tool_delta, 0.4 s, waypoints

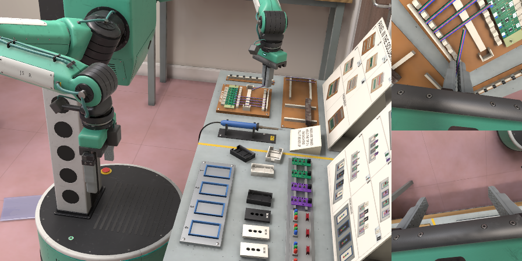R -183 693 961, 0 100 0, 16 0 99, 110. L 261 789 1614, 0 100 -1, -59 1 80, 5. Base. Camera 1621, 2 52 85, 100 -3 0

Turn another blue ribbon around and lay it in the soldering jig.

R500500500500500500500 L541503502499500578501 B500500500
